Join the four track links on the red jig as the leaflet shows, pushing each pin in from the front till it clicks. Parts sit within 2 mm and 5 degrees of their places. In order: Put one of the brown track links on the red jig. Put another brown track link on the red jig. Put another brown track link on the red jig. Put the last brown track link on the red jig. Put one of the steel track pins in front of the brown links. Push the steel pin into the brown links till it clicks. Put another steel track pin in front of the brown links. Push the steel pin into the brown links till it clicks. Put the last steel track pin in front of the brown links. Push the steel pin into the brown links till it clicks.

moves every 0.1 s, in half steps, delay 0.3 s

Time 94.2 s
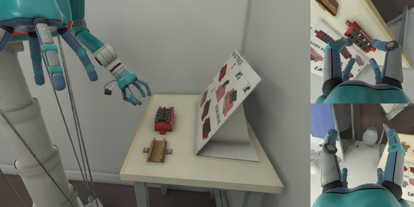C526 R457525323503598478578511562126t500427623i572500623m500572623r428500623e396483295 L482581429557582491419557514060t500536623i537500623m500463623r463500623e409510485

hold
hold
hold
hold
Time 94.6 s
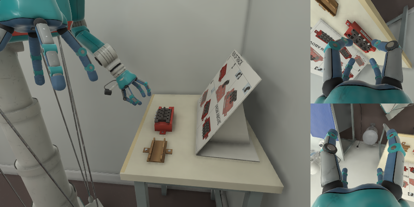C526 R457525323503598478578511562126t500427623i572500623m500572623r428500623e396483295 L482581429557582491419557514060t500536623i537500623m500463623r463500623e409510485

done
